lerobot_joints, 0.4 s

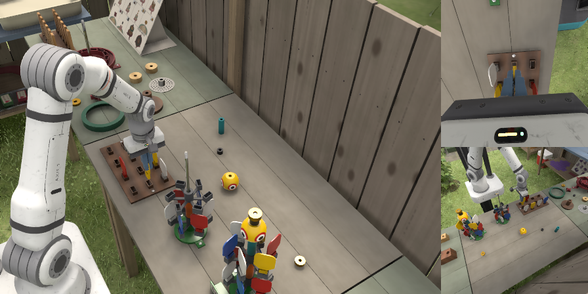R joints -35 23 119 0 37 125, 429 255 971, 0 0 -100, -100 1 0, 2. Torso joints 541. Base. Camera 98 -665 1939, 40 61 -68, 84 -54 1
{"j1.pos": -34.6, "j2.pos": 23.0, "j3.pos": 119.3, "j4.pos": 0.2, "j5.pos": 37.5, "j6.pos": 125.1, "grip.pos": 2, "t1.pos": 540.5, "forward.pos": 0.0, "left.pos": 0.0, "turn_left.pos": 0.0}

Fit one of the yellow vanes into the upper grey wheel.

{"j1.pos": -29.3, "j2.pos": 9.4, "j3.pos": 124.2, "j4.pos": -0.2, "j5.pos": 46.3, "j6.pos": 112.2, "grip.pos": 0, "t1.pos": 540.5, "forward.pos": 0.0, "left.pos": 0.0, "turn_left.pos": 0.0}
